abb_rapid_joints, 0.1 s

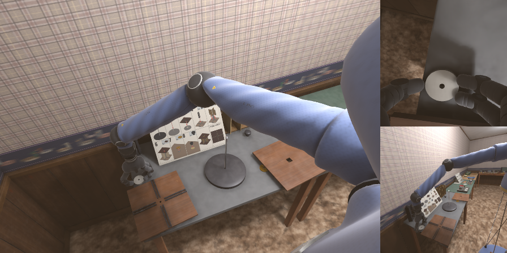R joints 83 4 -126 57 -54 12 -110, 903 7 8, 0 1 -100, -18 -98 -1, 51, tips 0 -44 167, 15 29 160, -15 29 160. Torso joints 821. Base. Camera 154 162 1017, 60 -42 -68, -63 -77 -8
MoveAbsJ [83.0,3.9,-125.6,57.1,-54.4,12.3,-109.9], vmax, fine, tool0;
g_MoveTo 50.8;
Set_thumb [0.0,-44.1,166.9];
Set_index [15.2,29.3,160.2];
Set_middle [-15.2,29.1,160.1];
Set_torso [821.1];
Set_base [0.0,0.0,0.0];

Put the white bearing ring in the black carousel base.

MoveAbsJ [82.6,3.2,-126.1,56.1,-54.9,12.5,-110.0], vmax, fine, tool0;
g_MoveTo 45.2;
Set_thumb [0.0,-42.8,168.6];
Set_index [15.2,24.3,160.2];
Set_middle [-15.2,24.1,160.1];
Set_base [0.0,-0.1,0.0];
